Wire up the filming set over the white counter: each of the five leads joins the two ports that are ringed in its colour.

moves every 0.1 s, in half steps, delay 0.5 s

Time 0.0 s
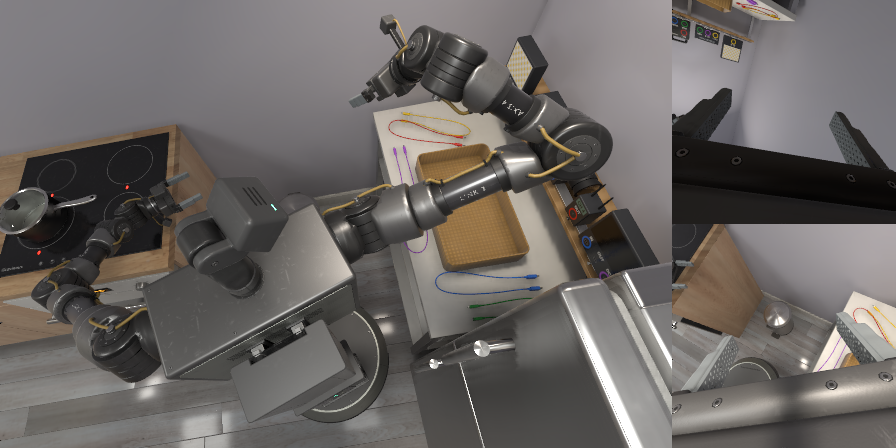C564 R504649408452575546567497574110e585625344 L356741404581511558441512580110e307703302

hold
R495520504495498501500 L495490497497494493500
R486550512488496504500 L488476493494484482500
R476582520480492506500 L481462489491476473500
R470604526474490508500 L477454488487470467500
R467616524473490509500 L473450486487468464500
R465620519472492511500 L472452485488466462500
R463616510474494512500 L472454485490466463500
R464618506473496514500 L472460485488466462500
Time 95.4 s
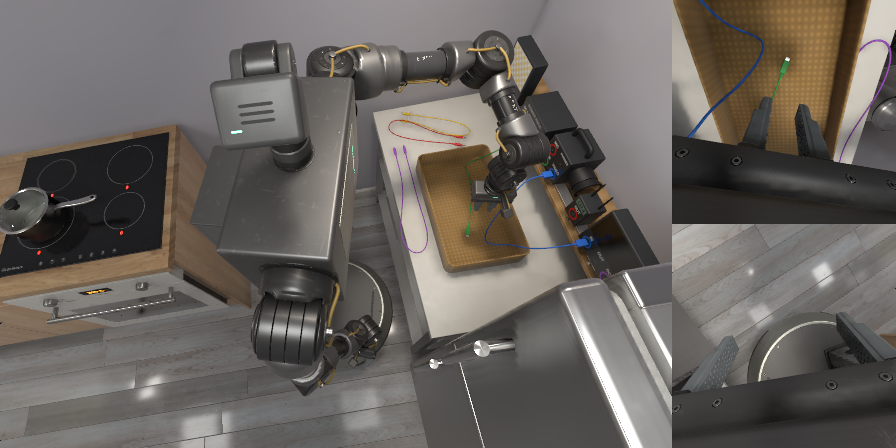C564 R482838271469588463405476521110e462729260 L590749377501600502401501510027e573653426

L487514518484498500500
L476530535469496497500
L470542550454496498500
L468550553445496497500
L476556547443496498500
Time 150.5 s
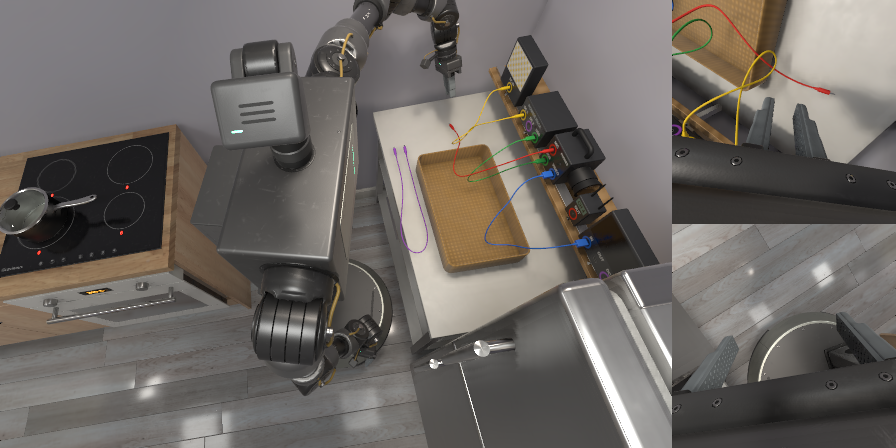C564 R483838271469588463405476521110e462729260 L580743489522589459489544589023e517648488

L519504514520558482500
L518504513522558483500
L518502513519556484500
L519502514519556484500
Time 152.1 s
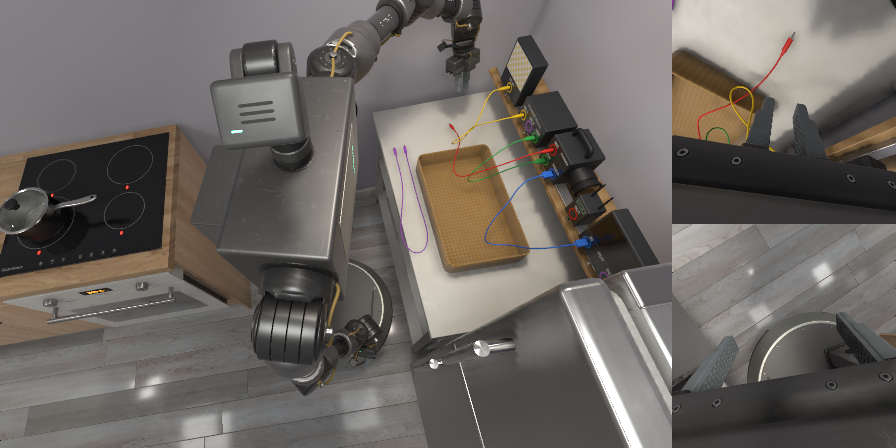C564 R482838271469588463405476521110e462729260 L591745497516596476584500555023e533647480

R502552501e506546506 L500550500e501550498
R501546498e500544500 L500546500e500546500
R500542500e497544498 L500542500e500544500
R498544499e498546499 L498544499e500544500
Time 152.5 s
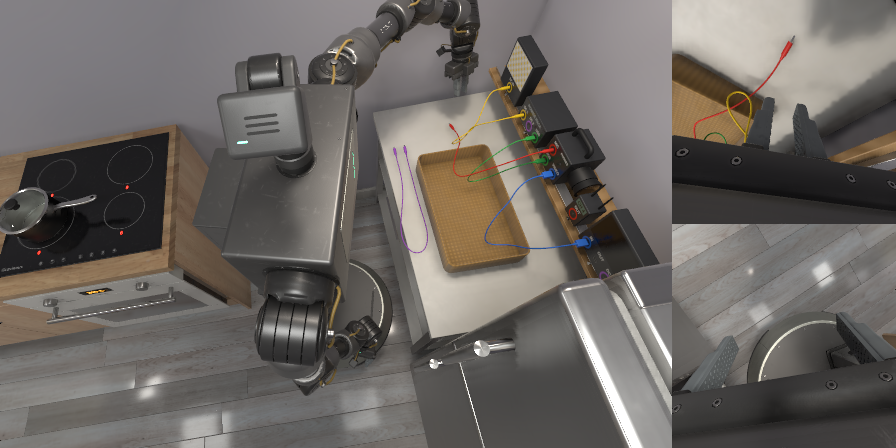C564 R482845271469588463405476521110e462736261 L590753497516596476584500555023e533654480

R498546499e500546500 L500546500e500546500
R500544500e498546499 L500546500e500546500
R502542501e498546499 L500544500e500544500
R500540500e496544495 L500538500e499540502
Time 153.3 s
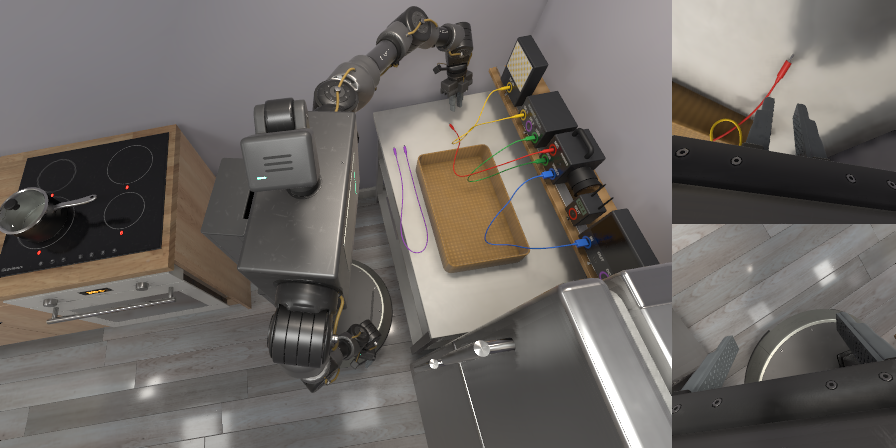C564 R483864271469588463405476521110e463754261 L591772497516596476584500555023e534673480

hold
hold
hold
L499516495500514500500
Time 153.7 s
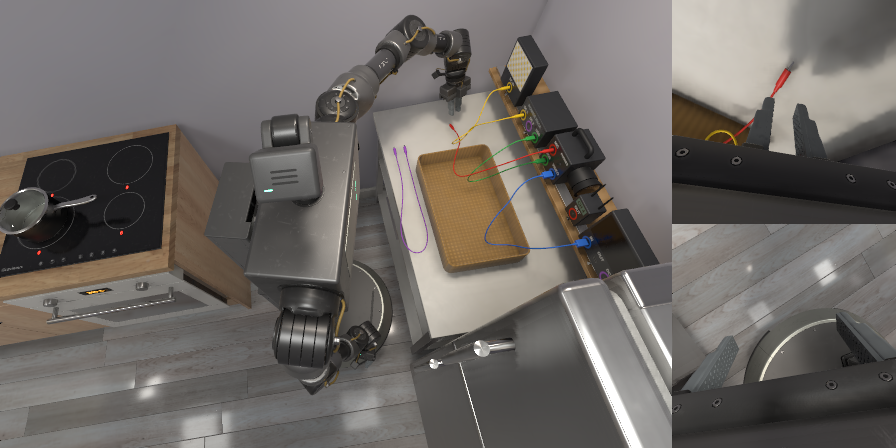C564 R482868271469588463405476521110e462759260 L591775497516596476584500555023e533677480

L501534491500528500500
L502550489500540500500
L502556489500544500500
L499552490500538500500
L500544493500528500500
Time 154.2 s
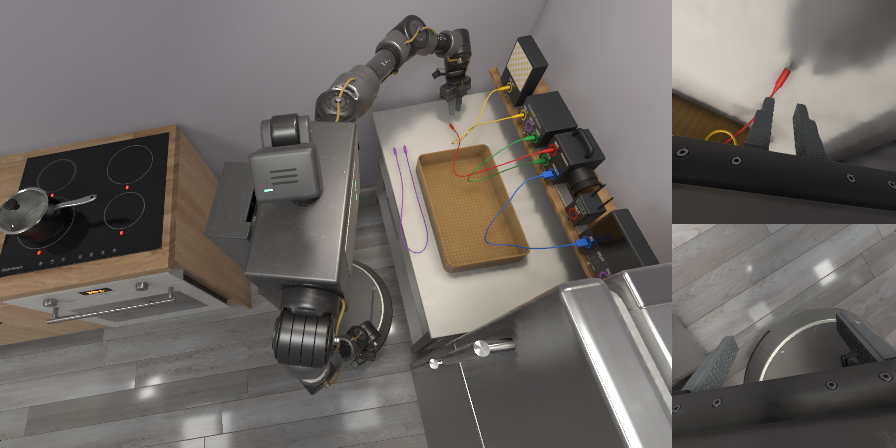C564 R482868271469588463405476521110e462759260 L591775497516596476584500555023e533677480

L500538496
L500534496501506498500
L501530498
L500528500500500500477
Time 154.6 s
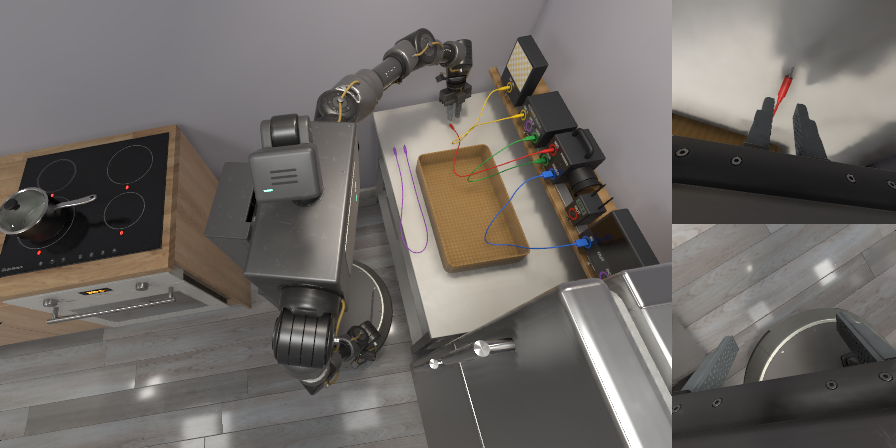C564 R483868271469588463405476521110e462759260 L591785495509596472595500531023e542687471

L500518500
hold
hold
hold
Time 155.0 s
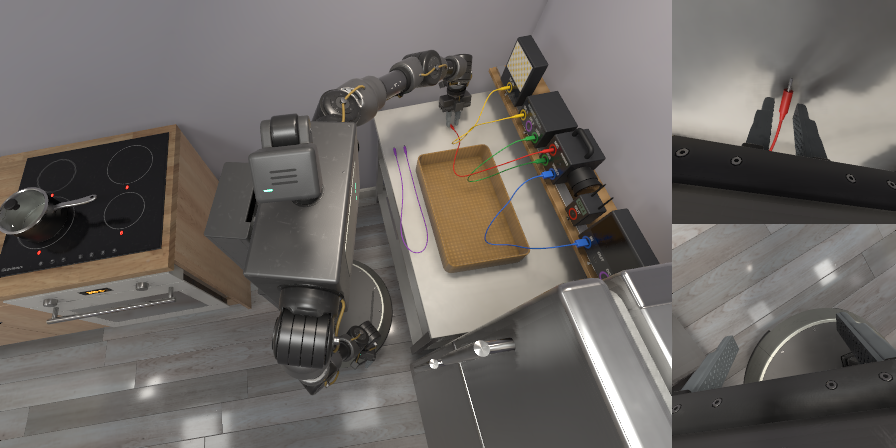C564 R482868271470588463405476521110e462759260 L591791494506596471598500522023e544694467

hold
L501472498
L497442498
R500500500 L477412495501496498500
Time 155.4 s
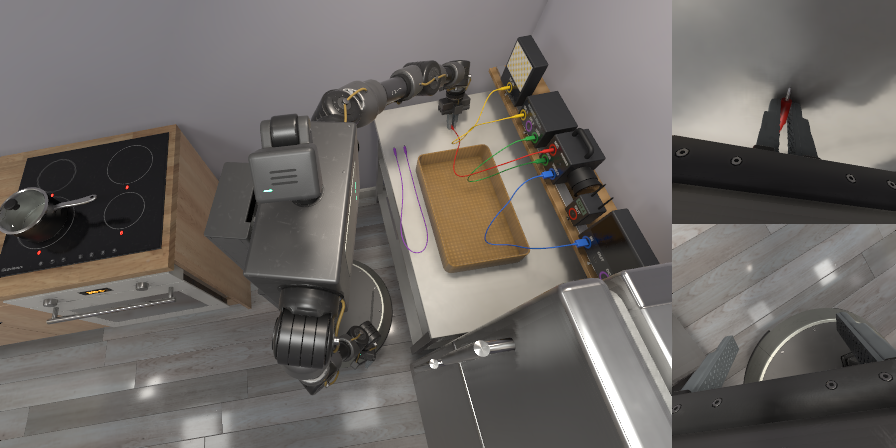C564 R482868271470588463405476521110e462759260 L591795494506596471598500522009e545699464

L452408487503494499500
L423420477502490497500
L404444472502488497500
L392466477502480497500
L391484483499474497500
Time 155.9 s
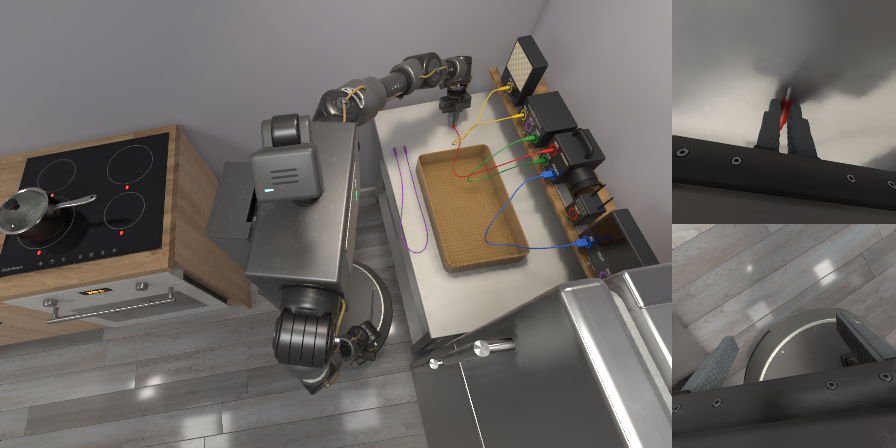C564 R483868271469588463405476521110e462759260 L591790494506596471598500522009e544692468

L394514497497462501500
L403542509496456502500
L428562519495458504500
L454566521495466504500
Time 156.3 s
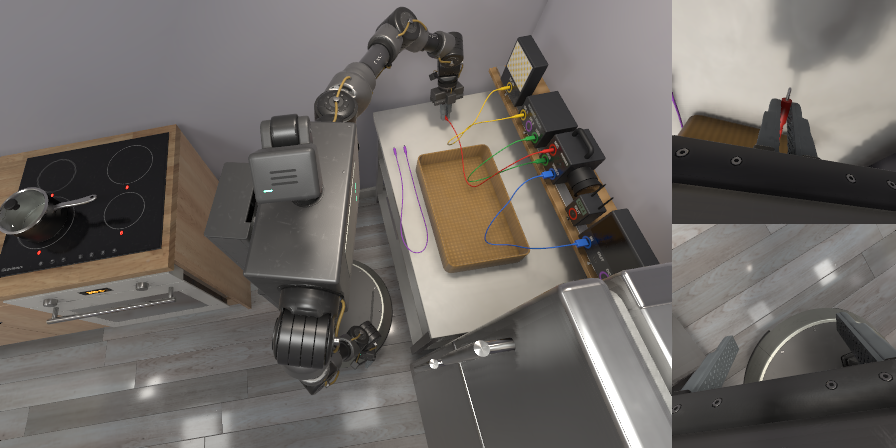C564 R482868271470588463405476521110e462759260 L576774490511596475596497529009e516671489

L477562514496478502500
L491552506
L496546502500496500500
L497540501
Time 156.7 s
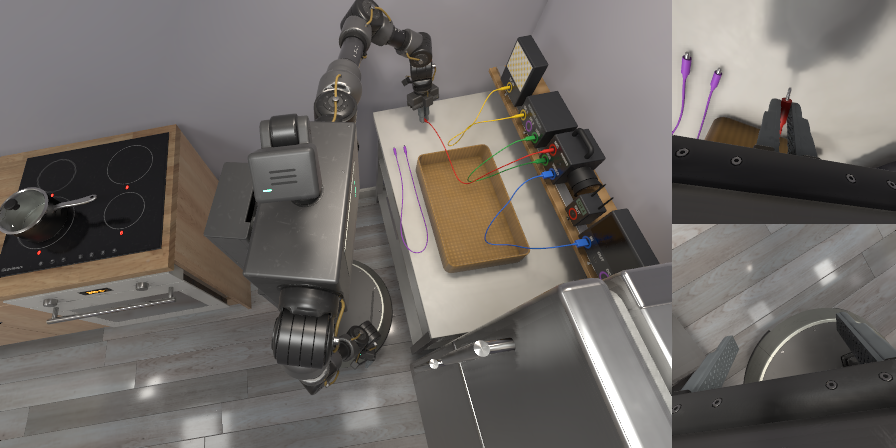C564 R482868271470588463405476521110e462759260 L556778490517596477585498552009e498670494

L498526499
hold
hold
hold
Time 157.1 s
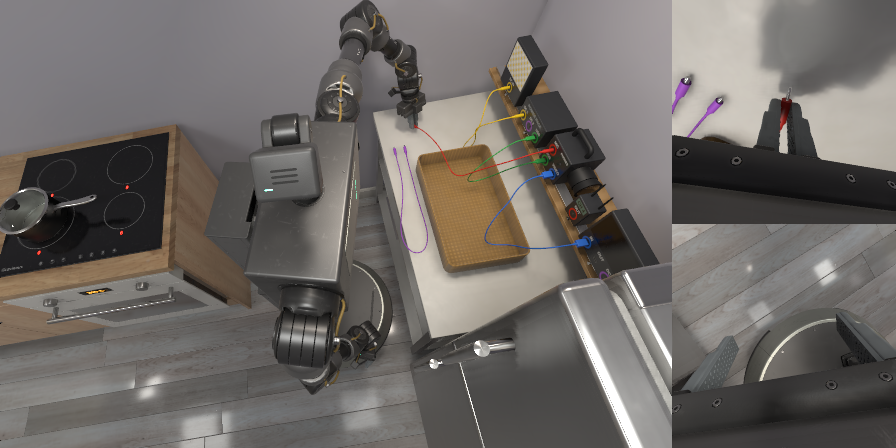C564 R482868271469588463405476521110e462759260 L552789492518596477578500563009e501672493

hold
hold
hold
L500500500500500500515
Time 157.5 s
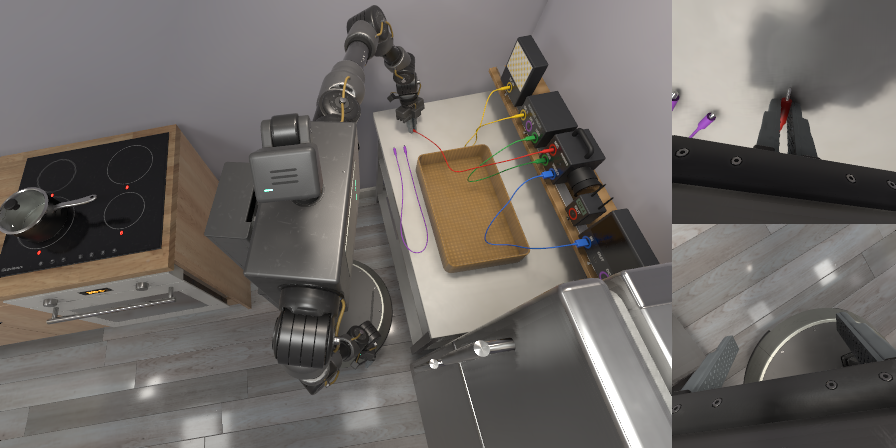C564 R482868271469588463405476521110e462759260 L551795492518596477577501564009e505675492

hold
hold
hold
hold
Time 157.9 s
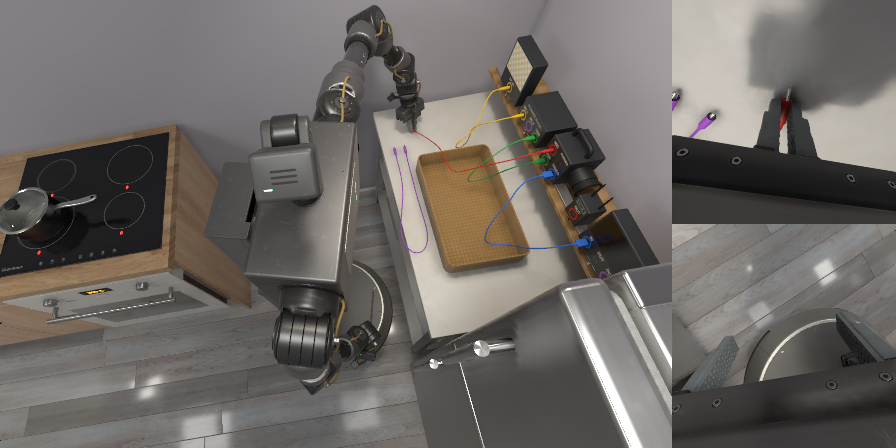C564 R482868271469588463405476521110e462759260 L551794492518596477577500564009e505675492

hold
L500492500
L498466503
L497442505
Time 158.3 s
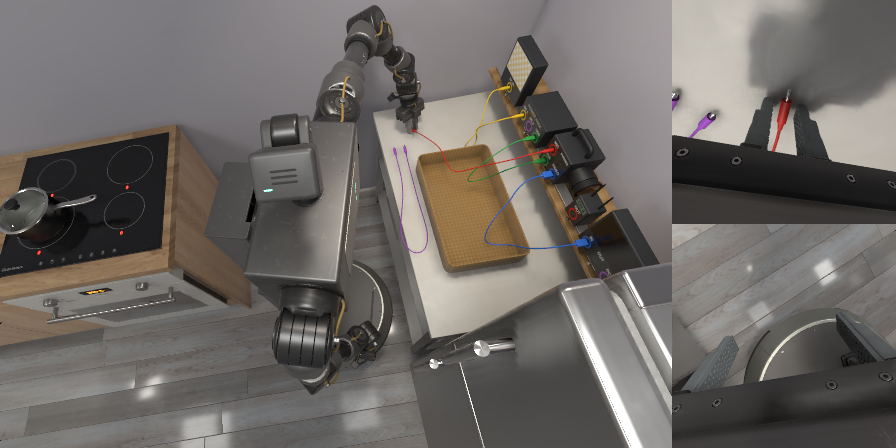C564 R482868271470588463405476521110e462759260 L551794492518596477577500564024e505675492

L494430506
L493440503
L496464502
hold
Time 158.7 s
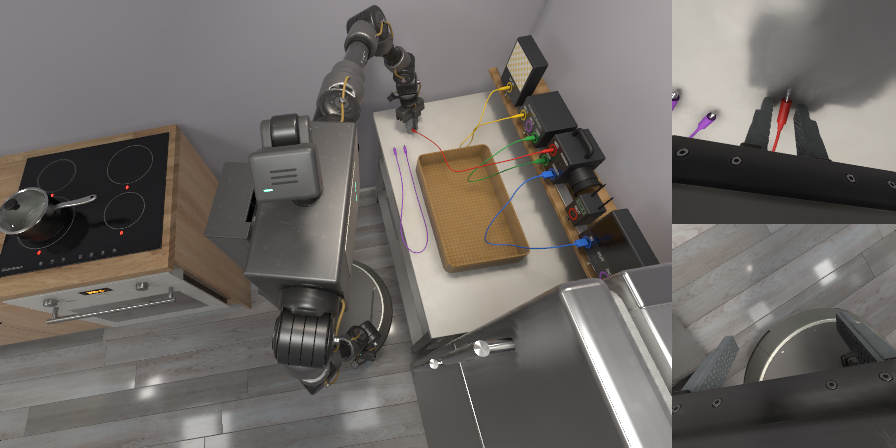C564 R482868271469588463405476521110e462759260 L551794492518596477577500564024e505675492

hold
hold
hold
hold
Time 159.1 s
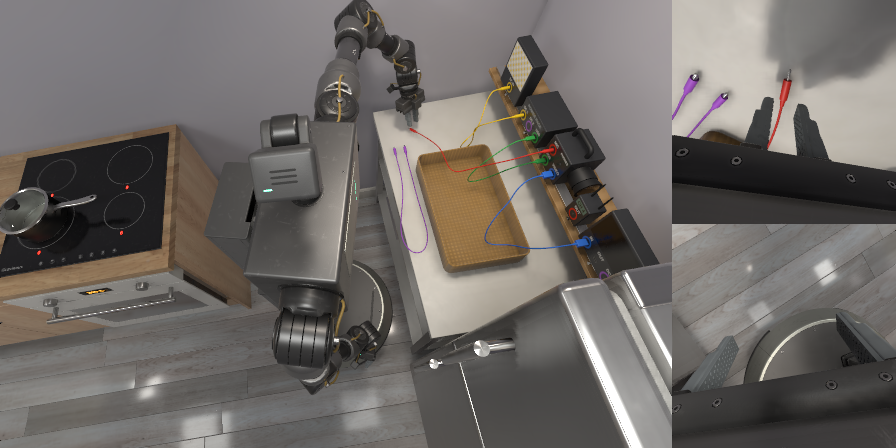C564 R482868271470588463405476521110e462759260 L550781493518596478577500564024e495670494

R500496500 L501494498
R500484500e500484500 L501484498e500482500
R500468500e502466501 L500468500e503466499
R500452500e500454500 L500454500e500452500
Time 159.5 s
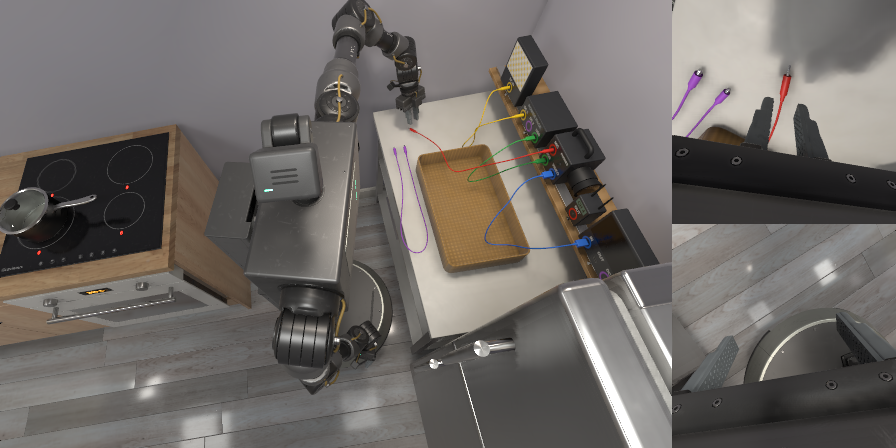C564 R483868271469588463405476521110e462759260 L550781494518596477577500564024e495670494

R500442500e492450493 L500442500e493448500
R500442500e492452493 L500442500e493450500
R499450497e498452496 L500448500e496452500
R498456499e502454501 L500454500e500454500
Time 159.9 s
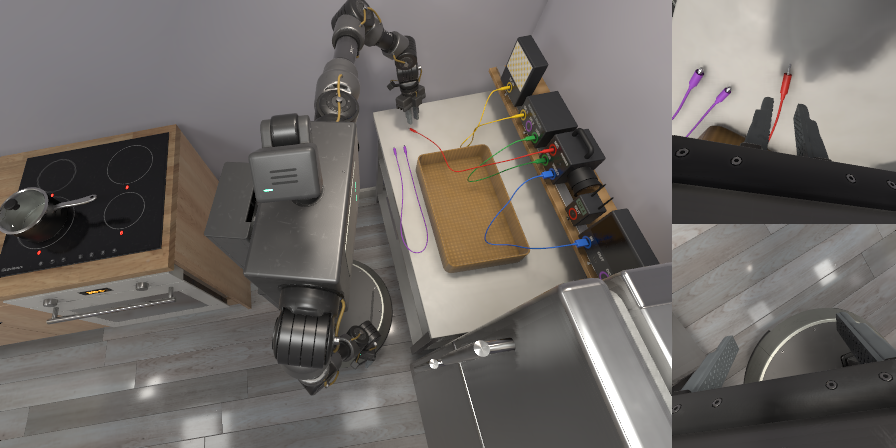C564 R482867271469588463405476521110e462758260 L550780493518596477577500564024e494669494

R498454499e500454500 L500454500e500452500
R500456500e502454501 L500456500e500454500
R500454500e500454500 L498454499e500454500
R500454500e502454501 L500454500e500452500
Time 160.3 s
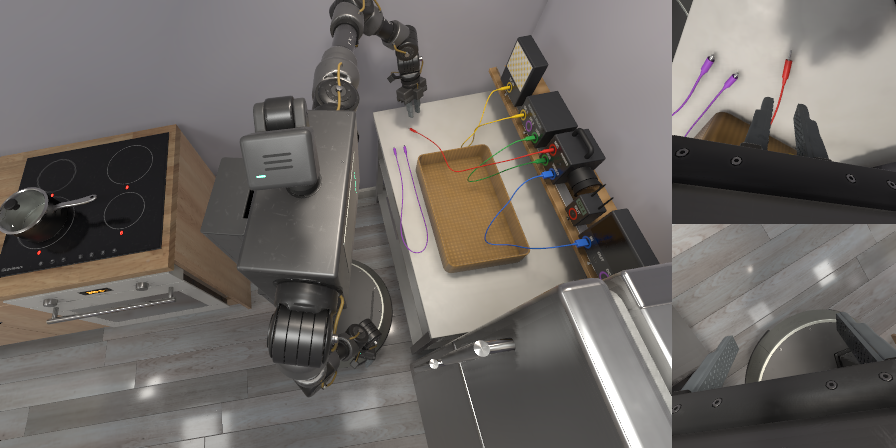C564 R483856271470588463405476521110e461749259 L550769494518596477577500564024e494659494

R500456500e501454503 L498456499e502454501
R500464500e506456509 L500464500e507456500
R500478500e510468511 L500478500e508468498
hold
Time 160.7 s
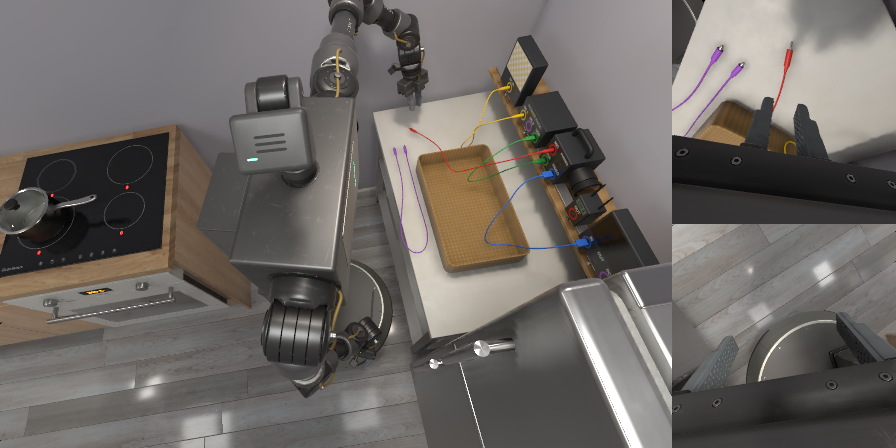C564 R482847271469588463405476521110e461740259 L550761494518596477577500564024e494650494

L503498499
hold
hold
hold
